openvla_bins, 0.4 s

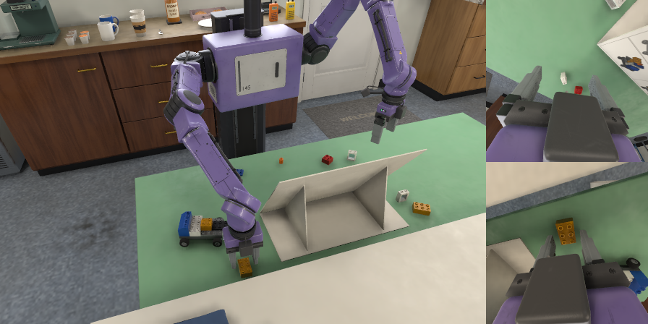R 3 266 884, 3 78 62, -98 16 -15, 50. L 483 -99 1117, 4 79 61, -72 44 -53, 94. Base. Camera 787, -3 -79 -62

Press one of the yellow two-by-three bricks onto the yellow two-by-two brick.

129 133 132 128 128 128 136 128 128 128 128 128 128 255 128 128 128
